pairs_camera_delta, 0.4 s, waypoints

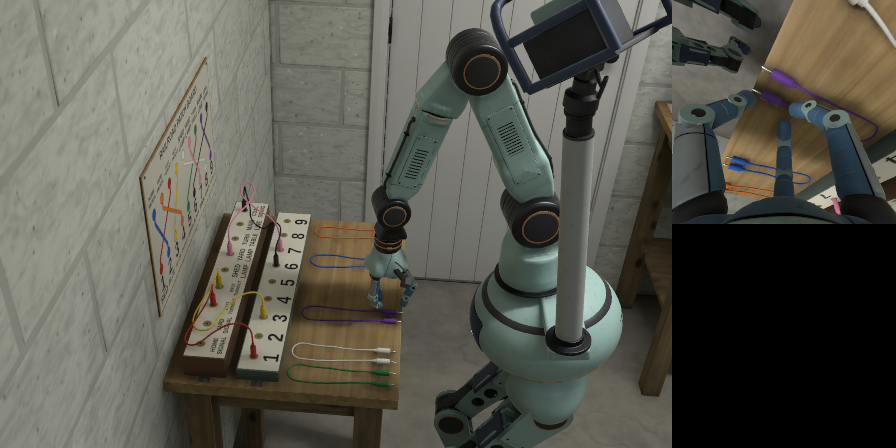R 105 170 1844, -3 82 57, -100 -8 5, 34, tips 0 -45 147, 13 8 147, -13 8 147. Base. Camera 1239, 2 -82 -57

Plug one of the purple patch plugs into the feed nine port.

position x=+1 y=+6 z=+4 rotation rx=+0.1 ry=+0.0 rz=+0.0 grip=+1 thumb thumb_x=+0 thumb_y=+0 thumb_z=+0 index index_x=+0 index_y=+1 index_z=+0 middle middle_x=+0 middle_y=+0 middle_z=+0 | base forward=+0 left=+0 turn_left=+0.0
